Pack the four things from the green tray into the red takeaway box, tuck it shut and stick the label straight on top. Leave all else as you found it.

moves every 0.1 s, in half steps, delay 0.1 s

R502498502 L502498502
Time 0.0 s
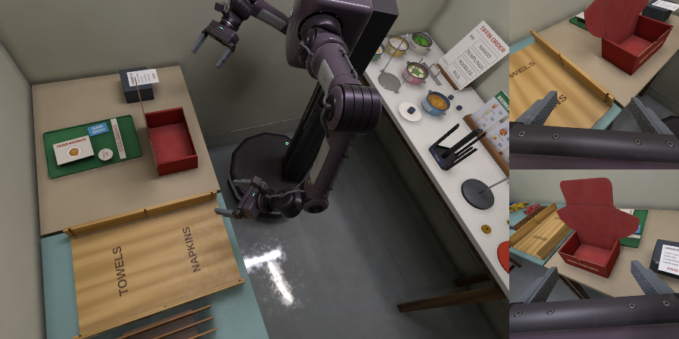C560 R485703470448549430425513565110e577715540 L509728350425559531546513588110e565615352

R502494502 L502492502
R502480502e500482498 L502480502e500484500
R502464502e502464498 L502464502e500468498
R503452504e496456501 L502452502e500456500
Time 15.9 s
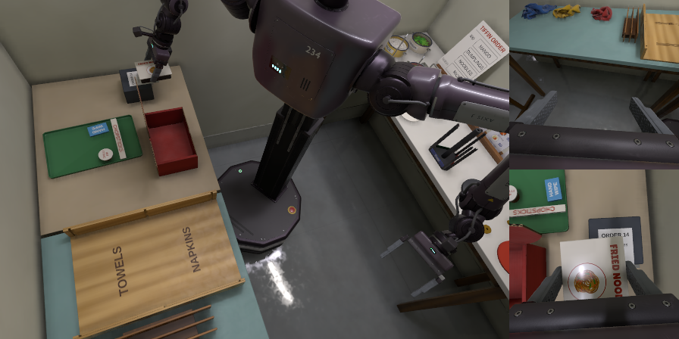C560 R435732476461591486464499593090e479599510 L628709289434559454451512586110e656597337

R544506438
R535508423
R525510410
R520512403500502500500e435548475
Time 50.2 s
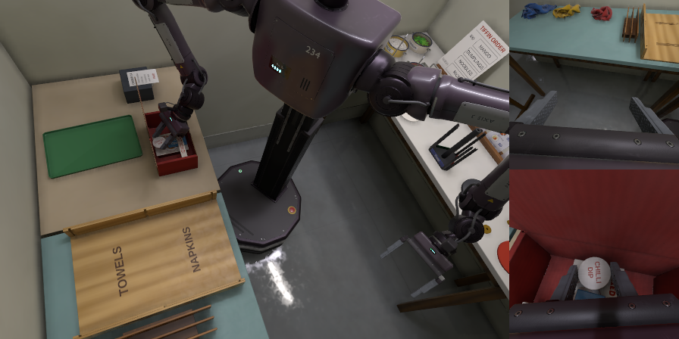C560 R447756413445574460441500581049e444648474 L628710289434559454451512586110e656597337

hold
R500500502
hold
hold
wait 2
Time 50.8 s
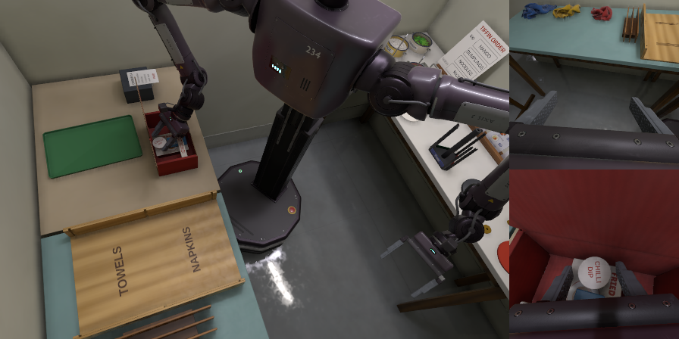C560 R447757413446574460441500581065e444648474 L628710289434559454451512586110e656597337

R507466507
R512432512
R512418512
R510424508
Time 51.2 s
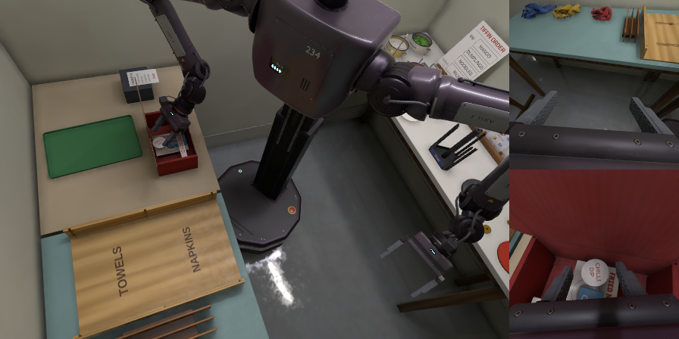C560 R448747414446574460441500581065e444644478 L628710289434559454451512586110e656597337

R505454505
R500484502
hold
hold
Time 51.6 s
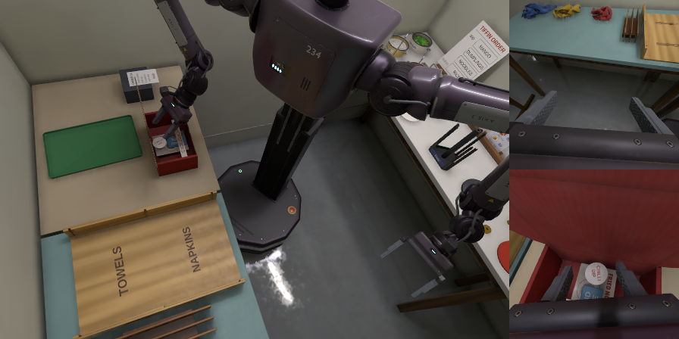C560 R449739414446574460441500581065e445637483 L628710289434559454451512586110e657597337

hold
hold
R501500506
hold
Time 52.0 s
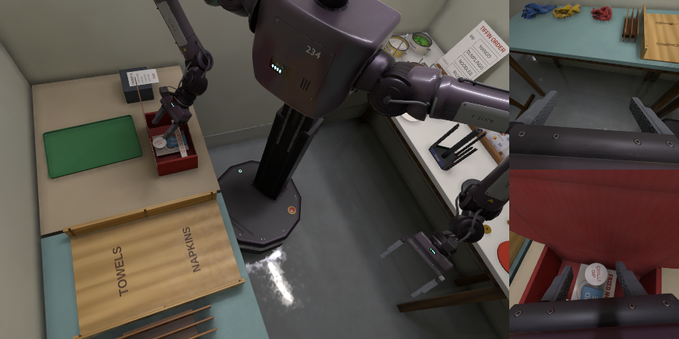C560 R449739414446574460441500581065e445637483 L628710289434559454451512586110e656597337

R501500504
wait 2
B500500499
B497503491
B493508477
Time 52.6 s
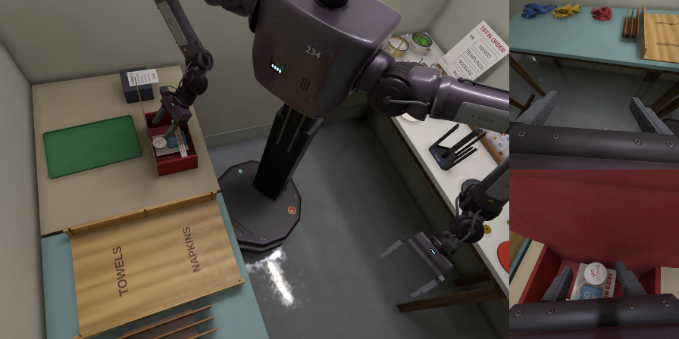C560 R449739415445574460441500581065e445637483 L627710288434559454451512586110e656597337

B489514461
B485519448
B483522438
B482524434
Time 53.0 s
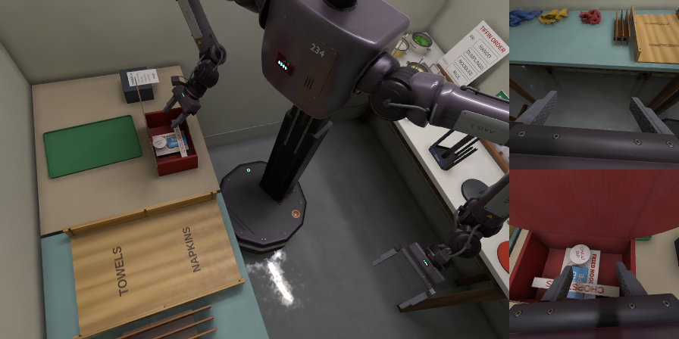C560 R458739431441574468452500588065e460637496 L617709281428559463463513592110e653597327

B482523435
B483521439
B486518448
B490514461
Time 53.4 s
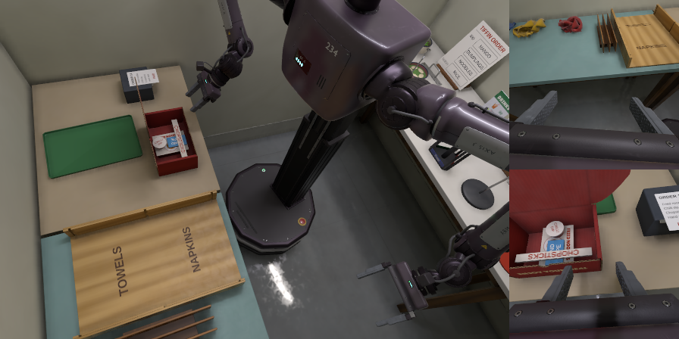C560 R474739450435574480471500596065e489637514 L602710273422559478482512598110e645597310

B494508477
hold
hold
hold
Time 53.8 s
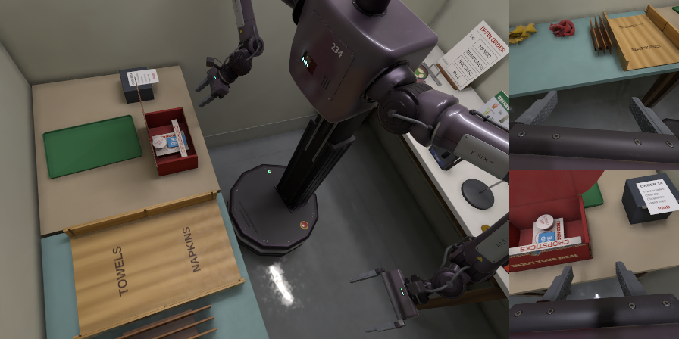C560 R480739455434574484476500597065e502637520 L596710271421559483488512598110e641596304

hold
hold
hold
hold
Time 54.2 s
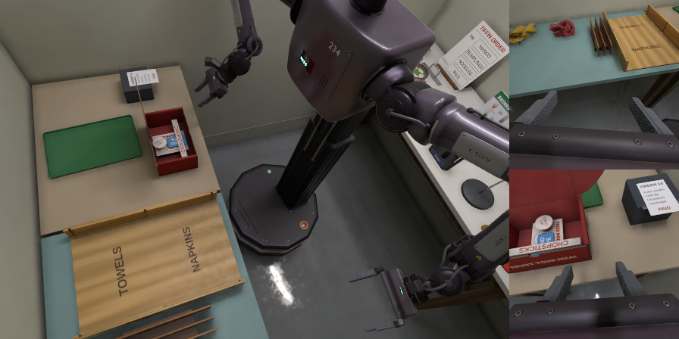C560 R479739455434574484476500597065e501637520 L596709271421559483488512598110e641597304

hold
hold
R478506492502484500497 L464514525499510496495
R460512481506470497495 L427530545497520492490
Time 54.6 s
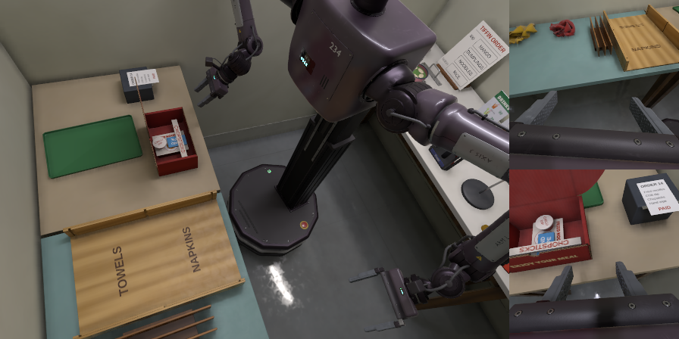C560 R479739455435574483474500597065e501637520 L595710271422560483489513599110e641597304

R452514480505466495500 L414536552496522490500
R452514482505464495500 L415534551496522490485
R455512484508464497500 L415532551496522490500
R457508487508464497495 L418530553498522490490
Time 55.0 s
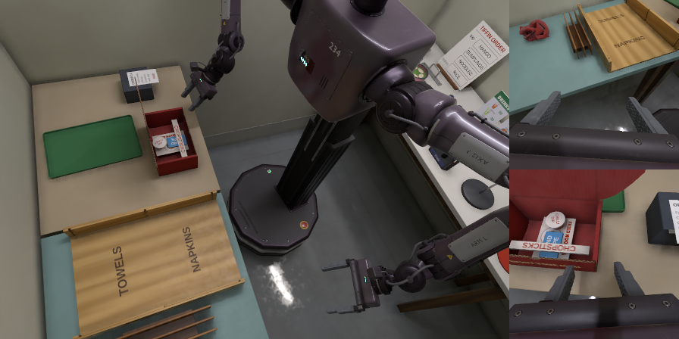C560 R468742450443577470450496586060e503631522 L576718282424565495507515599095e639599302

R458502493505464495500 L418524553498522490500
R457498499505466495500 L418520555496522490495
R458494503505464495500 L417514557496522490500
R459490507506464497495 L416510555497522492495
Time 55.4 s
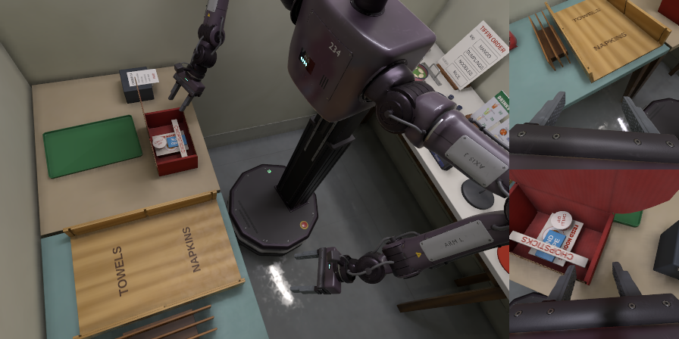C560 R458743448455580460428494569055e503628522 L557724294429570506524516596085e638605299

R460486515508466497500 L417506557499522492500
R460482517508466497500 L419502559498522490495
R461480519506464497500 L418500557496522490500
R459480521506464497495 L417500559496522490495
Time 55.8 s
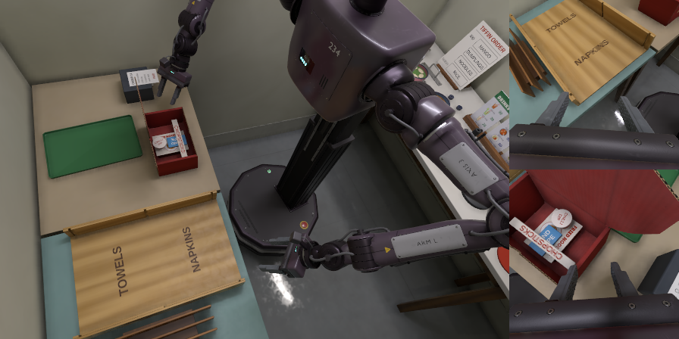C560 R449740451469583454412493547050e504626523 L537725306435575517542516590075e636617297

R459478521507466495500 L417500559496522490500
R461478519507464495500 L418500557498522490495
R462476517506464497500 L418500557498522490500e424596497
R464474514508464497495 L418500557496524490495
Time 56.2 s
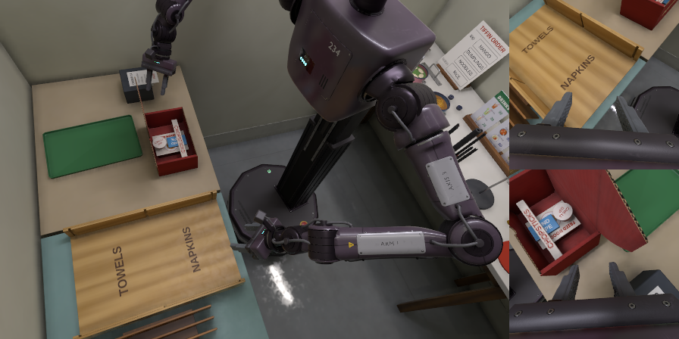C560 R439735456485586451402494520045e501627521 L518726319444579525557514581065e629639295

R465470510508466497500 L418500557496524490500
R468466505508466497500 L421500558496522490495
R470462501508464497500 L421498558496522490500
R471460497508464497496 L423496558496522490495
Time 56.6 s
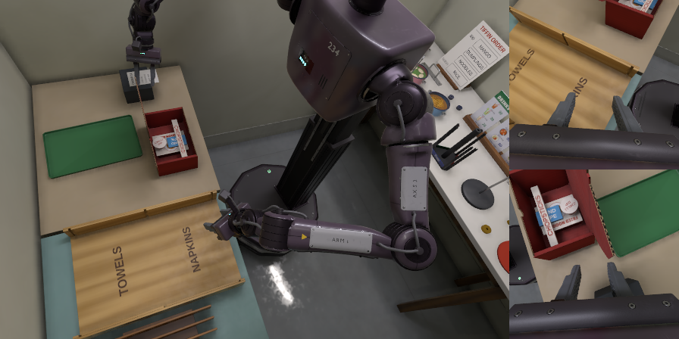C560 R431728458500589454400496493040e494629516 L499726332455584532572512569055e606656296

R471460495508464497500e445494439 L423492560496522490500
R473462497506468497500 L423490560498522490495
R483472497504480497500 L425488562499522492500
L428486563497522492495
